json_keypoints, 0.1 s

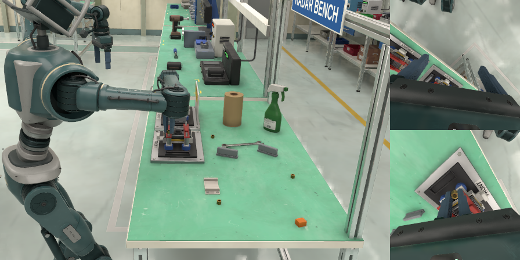R 447 -117 968, 1 0 -100, -55 83 -1, 13. L 328 256 1162, 0 0 -100, 0 100 0, 110. Base. Camera -307 -1458 1619, 50 77 -39, 84 -54 3
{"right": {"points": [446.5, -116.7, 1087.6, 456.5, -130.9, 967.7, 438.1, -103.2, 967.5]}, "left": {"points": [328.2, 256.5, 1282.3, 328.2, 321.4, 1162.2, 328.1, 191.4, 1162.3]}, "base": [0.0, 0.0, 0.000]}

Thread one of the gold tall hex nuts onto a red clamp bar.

{"right": {"points": [457.2, -95.2, 1091.6, 464.8, -103.1, 971.7, 453.0, -86.8, 971.6]}, "left": {"points": [328.1, 256.5, 1282.3, 328.1, 321.3, 1162.3, 328.0, 191.3, 1162.4]}}
